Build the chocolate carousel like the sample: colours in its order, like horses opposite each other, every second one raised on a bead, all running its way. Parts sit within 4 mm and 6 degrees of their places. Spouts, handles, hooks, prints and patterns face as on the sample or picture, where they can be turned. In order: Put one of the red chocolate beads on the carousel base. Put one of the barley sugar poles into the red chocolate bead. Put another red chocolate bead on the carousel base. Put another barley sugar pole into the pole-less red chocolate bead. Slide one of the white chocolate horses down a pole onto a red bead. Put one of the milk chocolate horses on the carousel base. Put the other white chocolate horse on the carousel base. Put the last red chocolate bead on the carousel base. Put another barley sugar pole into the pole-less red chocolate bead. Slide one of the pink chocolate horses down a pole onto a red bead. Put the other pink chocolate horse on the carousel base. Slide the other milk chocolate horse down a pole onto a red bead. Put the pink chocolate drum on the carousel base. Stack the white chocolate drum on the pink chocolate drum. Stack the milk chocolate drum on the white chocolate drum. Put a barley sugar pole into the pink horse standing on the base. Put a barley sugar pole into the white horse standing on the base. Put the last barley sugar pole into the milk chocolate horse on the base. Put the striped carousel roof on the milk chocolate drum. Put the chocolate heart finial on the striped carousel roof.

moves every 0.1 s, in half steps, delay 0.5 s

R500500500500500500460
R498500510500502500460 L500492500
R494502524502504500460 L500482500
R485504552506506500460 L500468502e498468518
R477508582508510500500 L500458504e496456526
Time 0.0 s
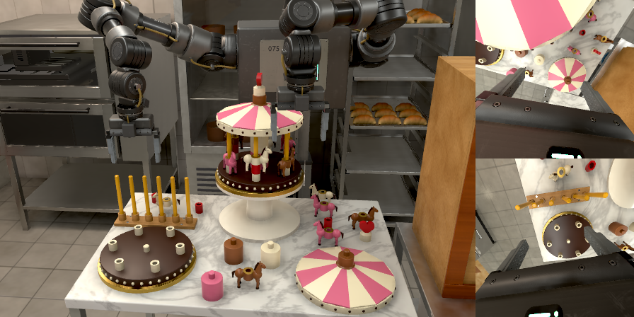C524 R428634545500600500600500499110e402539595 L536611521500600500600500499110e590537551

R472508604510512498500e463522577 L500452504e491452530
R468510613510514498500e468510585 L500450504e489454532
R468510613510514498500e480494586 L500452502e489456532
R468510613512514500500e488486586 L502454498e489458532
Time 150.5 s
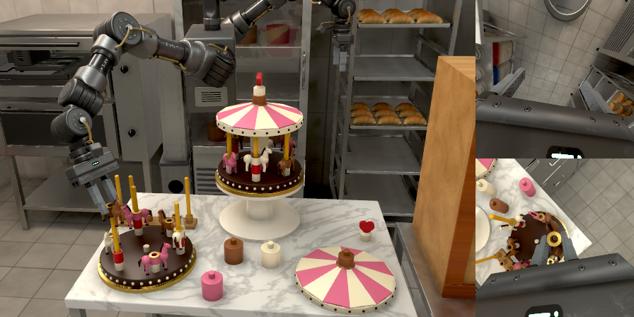C524 R423643492538588472440500420025e419552572 L596605691500600500500500600110e553532739

R500586500
R500578500
R500558500
R500534502
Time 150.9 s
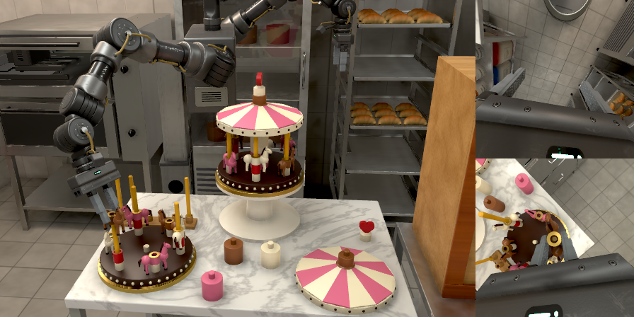C524 R423650493538588472439500420025e418556570 L596605691500600500500500600110e553532739

R500514502
R500504502500500502497
hold
hold
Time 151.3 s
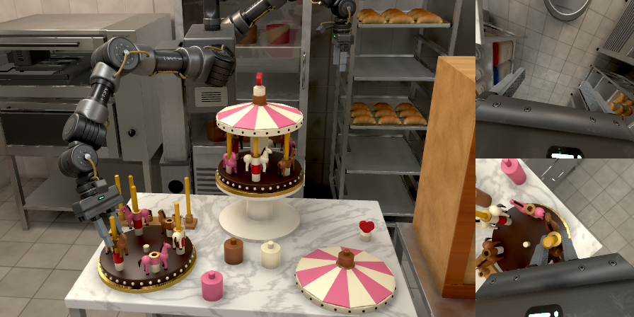C524 R423667492538588472440500420025e416568567 L596605691500600500500500600110e553532739

hold
hold
hold
R500500500500500500513
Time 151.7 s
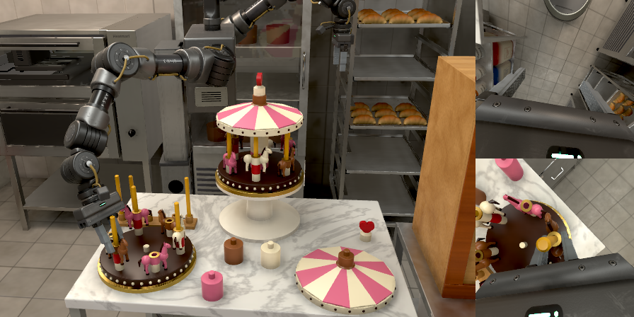C524 R423670492537588471440500420025e416571566 L596605691500600500500500600110e553532739

hold
hold
hold
hold
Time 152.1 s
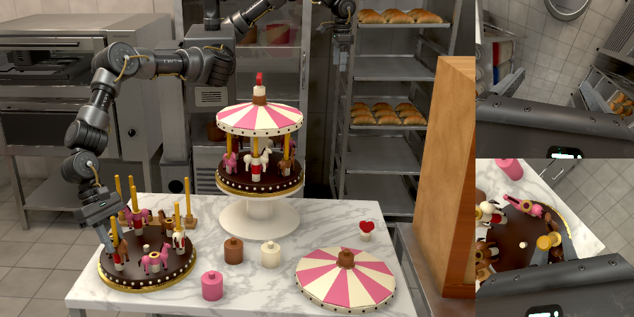C524 R423670492537588471440500420025e416571566 L596605691500600500500500600110e553532739

hold
hold
hold
R500486500500500500534
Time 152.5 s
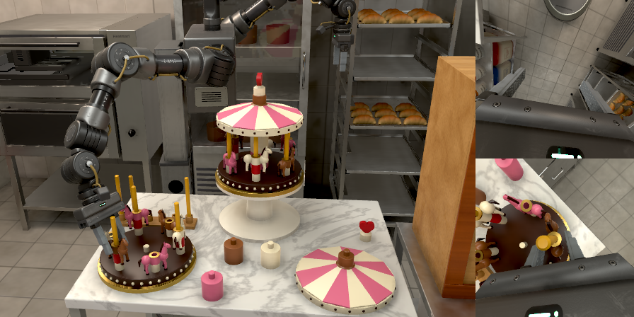C524 R423670492537588472440500420038e416571566 L596605691500600500500500600110e553532739

R500466500
R498436502
R502412502
R506394500
R516396496502498500500
R544420487504498502500
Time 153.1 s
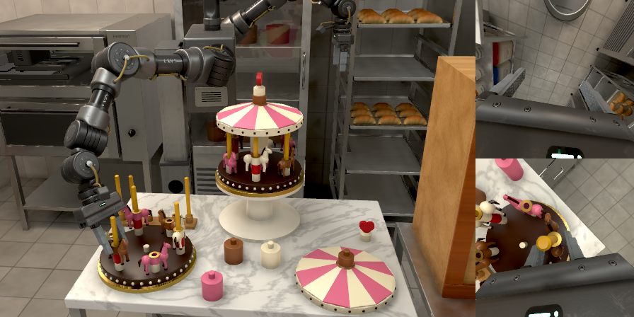C524 R423669492537588472440500420038e417570566 L596605691500600500500500600110e553532739

R574452477506496506500
R593494472506494508500
R599522470508494508500
R599538470508494508500e555514451
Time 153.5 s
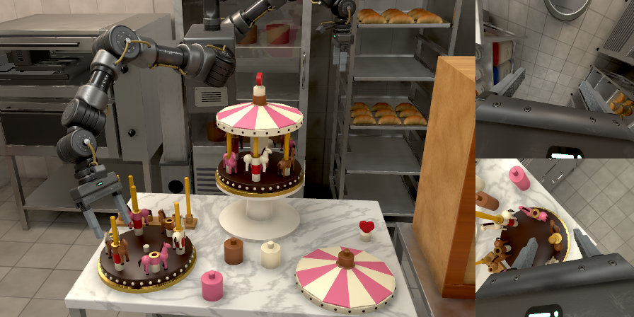C524 R423653492537588471439500420072e418558569 L596605691500600500500500600110e553532739

R595544470506494508500e557520449
R595544472504494508500e561522449
R594544474506494508500
R595546472506496508500
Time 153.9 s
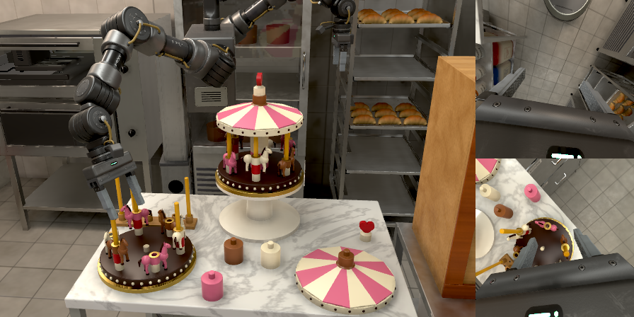C524 R436642489534591475441500419072e428548566 L596605691500600500500500600110e553532739

R593552472506496508500
R584558475504496508500
R570564479504496506500
R548560485502496504500
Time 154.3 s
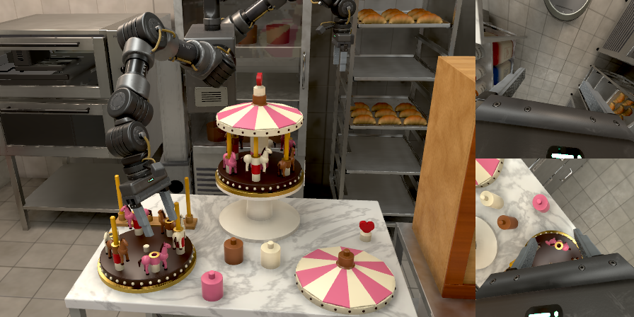C524 R456650483530594481445500416072e440552556 L596605691500600500500500600110e553532739

R530554491
R514540496500500502500
R506526500
R500512500
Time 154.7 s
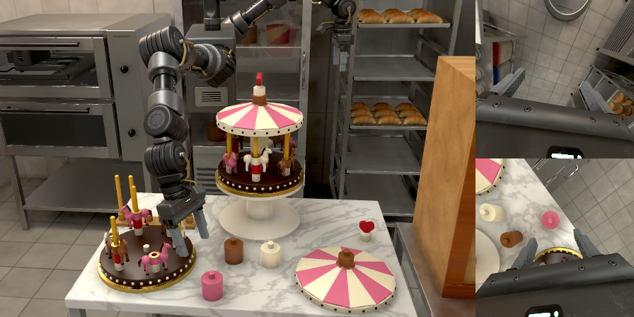C524 R475661478524596486448501415072e455560546 L596605691500600500500500600110e553532739

R500504502
hold
hold
hold
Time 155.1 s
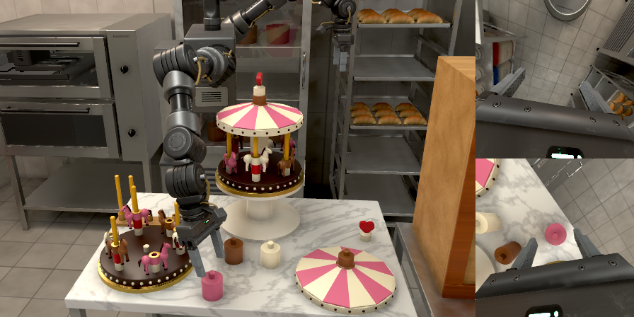C524 R482672476523597487449501414072e462569542 L596605691500600500500500600110e553532739

R500514500498498500500
R500530500
R502550500
R500558498
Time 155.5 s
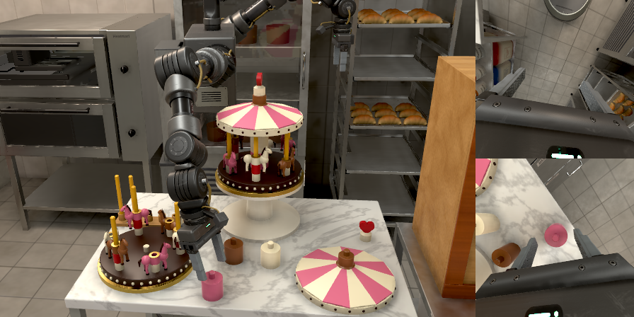C524 R482674476522597487449501414072e462570541 L596605691500600500500500600110e553532739

R502552500
R500534500
R498514502
hold
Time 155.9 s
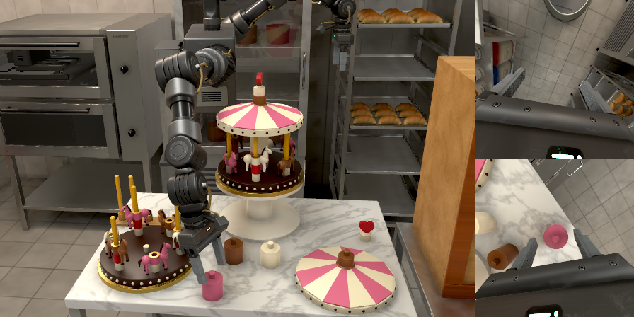C524 R482678476522597487450500414072e462572541 L596605691500600500500500600110e553532739

R498498502
R498500500500500500477
hold
R500500500
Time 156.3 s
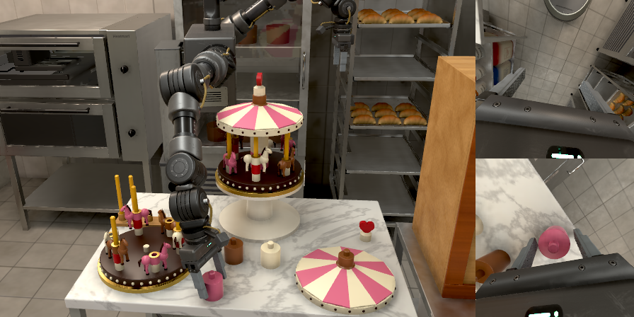C524 R482687476523597487450500414072e464580539 L596605691500600500500500600110e553532739

hold
hold
hold
R500498502500500500497
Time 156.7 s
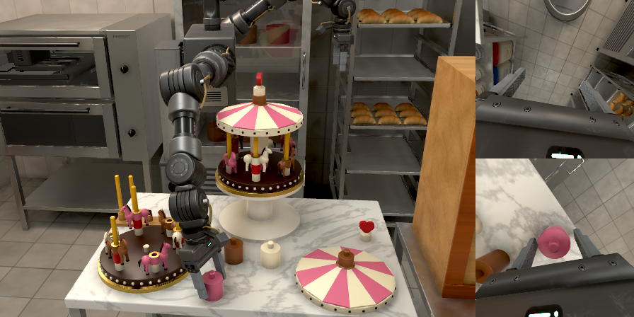C524 R482687476523597487450500414070e465581539 L596605691500600500500500600110e553532739

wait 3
R500482500
R500462500
R498432500
R500408502
R498388504500498500500
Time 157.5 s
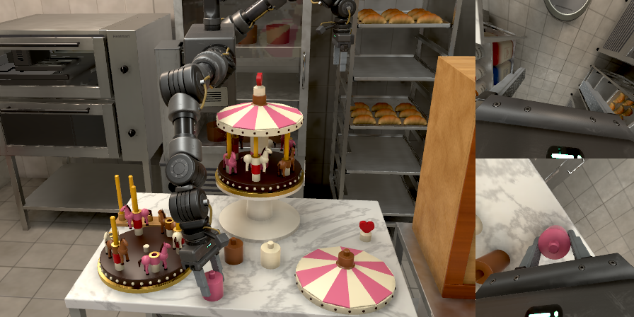C524 R482688476523597487450500414051e465581539 L596605691500600500500500600110e553532739

R494386508500496500500
R480390520500490500500
R463400531500482500500e467424537
R445418547500472500500
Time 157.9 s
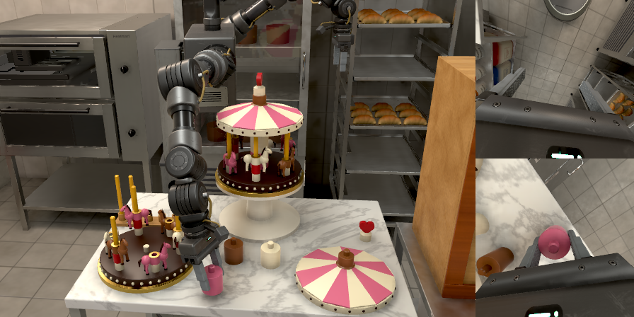C524 R482681476522597487450500414051e463575540 L596605691500600500500500600110e553532739

R431438559502464498500
R423456565502460500500
R421464565500460500500
R421468565500460500500
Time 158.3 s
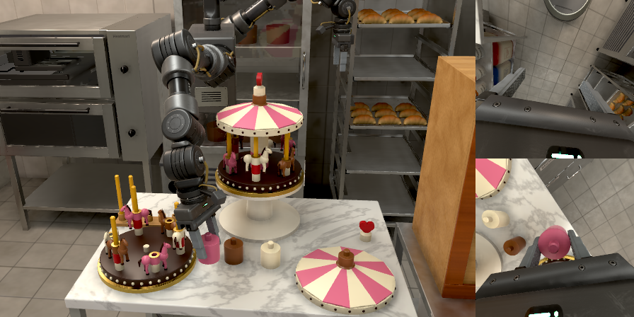C524 R480659477522597487452499412051e460558545 L596605691500600500500500600110e553532739

R421468565502462500500
R421468567502460500500
R423474565500462500500
R425502563500464500500
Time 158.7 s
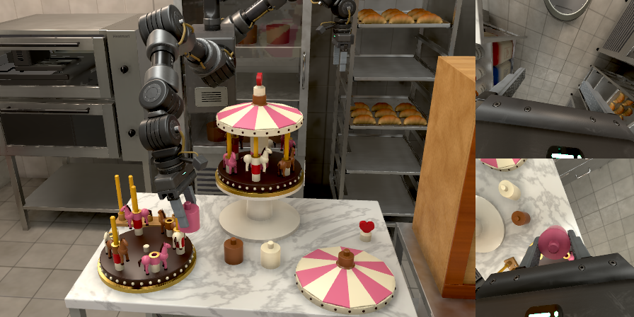C524 R468645488525597493474500404051e452545554 L596605691500600500500500600110e553532739

R433536555502468500500
R455574537502476500500
R476600518
R492610504500496500500
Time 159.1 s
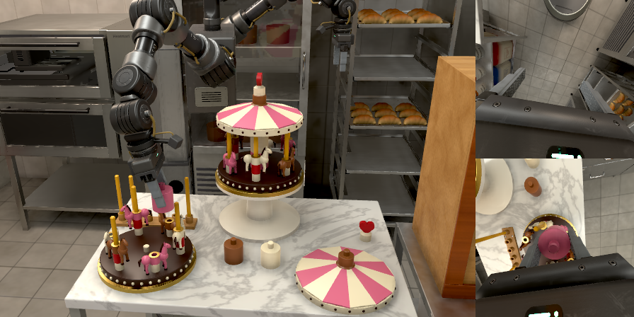C524 R451639500526597500501500400051e446538561 L596605691500600500500500600110e553532739

R498604500
R500588502
R500568502
R500546502
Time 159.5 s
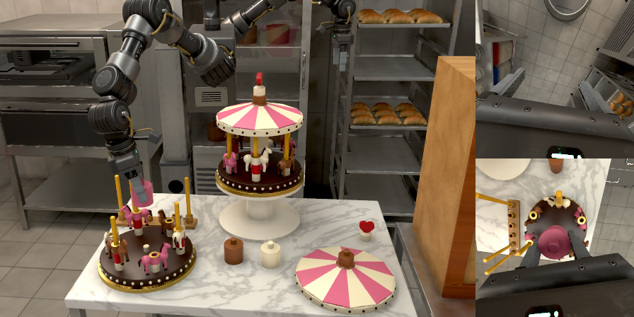C524 R438644511525597506523500403051e442539562 L596605691500600500500500600110e553532739

R500528502
R500512500
R500502500
hold
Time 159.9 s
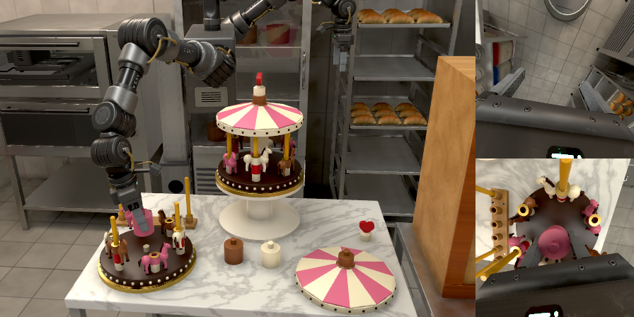C524 R437666511526596506525500403051e439553556 L596605691500600500500500600110e553532739

hold
hold
R500506502e492506502
R500514502e486514502
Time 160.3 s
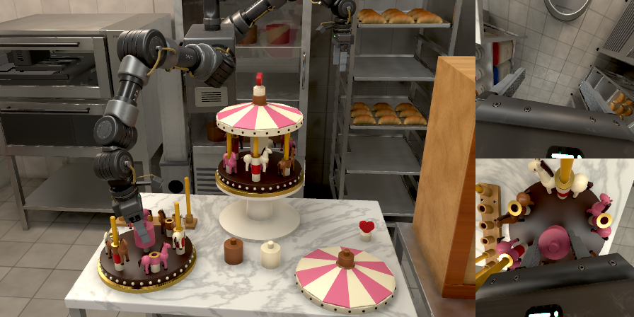C524 R437673511525597506525500403051e438559554 L596605691500600500500500600110e553532739

R502520500e486520500
R500520500e490520498
R500520502502500500500e492520498
R500516502e492518498
R500510500
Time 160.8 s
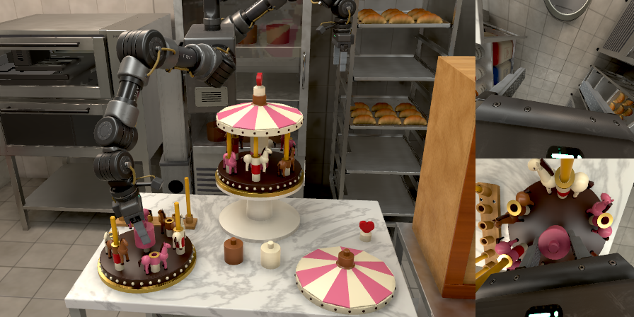C524 R437674511525597506525500403051e438559554 L596605691500600500500500600110e553532739

hold
hold
R500500502500500500513
hold
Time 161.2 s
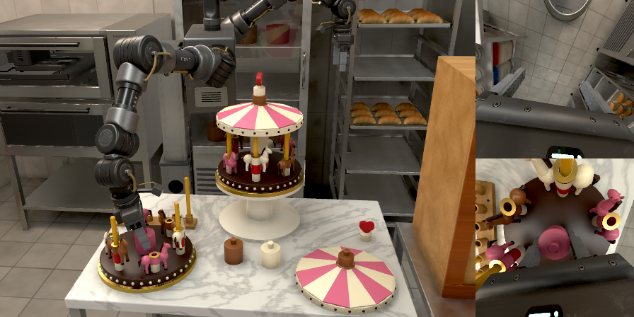C524 R437678511525596507525500403051e435563554 L596605691500600500500500600110e553532739

hold
hold
hold
hold
R500484500498500500508
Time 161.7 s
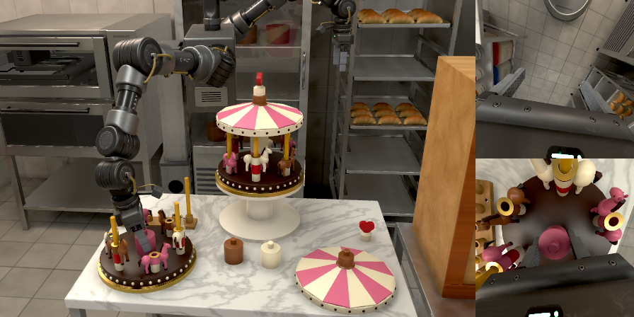C524 R437679511525596507525500403051e435564554 L596605691500600500500500600110e553532739

R500464500
R502434500
R508414502
R524404500500502498500
R550408497502504494500
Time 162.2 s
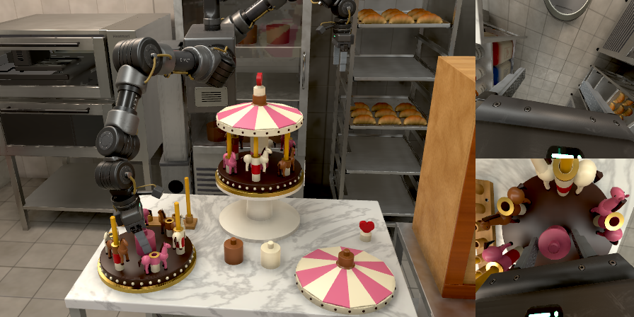C524 R437679511525596507525500403064e435564554 L596605691500600500500500600110e553532739

R578432493502506492500
R598460492502508490500
R608484490502510490500
R612498490502510490500
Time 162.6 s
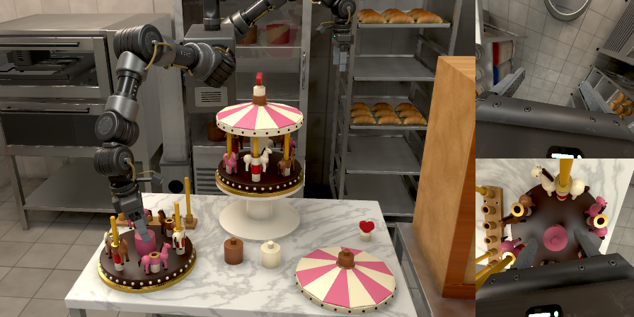C524 R437668511525597506525500403072e436555557 L596605691500600500500500600110e553532739

R614506490502510488500e510510488
R612506492500510488500e508514486
R612504492500510488500e514514484
R612504492500510490500e520516480
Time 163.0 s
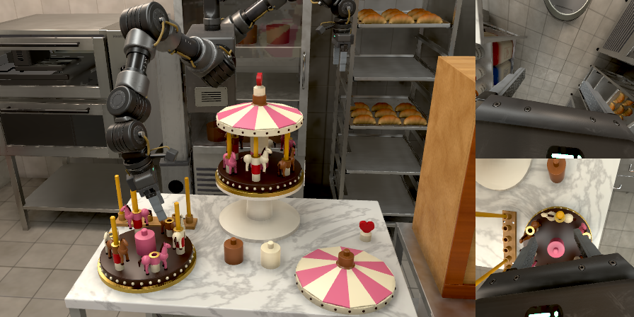C524 R452653511530595506521500402072e441544560 L596605691500600500500500600110e553532739

R612506490500510490500
R614508490500510490500
R612514490500510490500
R606524490500510490500
